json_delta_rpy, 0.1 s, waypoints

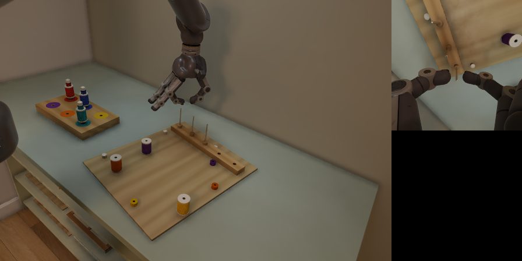R 717 -95 160, -1 -1 -100, -78 63 1, 19, tips 0 -22 158, 30 123 159, 0 20 160, -30 119 162. Base. Camera -55 -521 606, 76 37 -53, 49 -87 8

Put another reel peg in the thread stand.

{"arm": {"position": {"x": 3.9, "y": -16.2, "z": -10.8}, "rotation": {"roll": -0.1, "pitch": -0.2, "yaw": -0.3}, "thumb": {"thumb_x": 0.0, "thumb_y": 0.0, "thumb_z": 0.9}, "index": {"index_x": 0.0, "index_y": 2.4, "index_z": -2.4}, "middle": {"middle_x": 0.0, "middle_y": -0.3, "middle_z": 0.0}, "ring": {"ring_x": 0.0, "ring_y": 5.7, "ring_z": -5.7}}, "base": {"forward": -0.1, "left": 0.0, "turn_left": 0.0}}
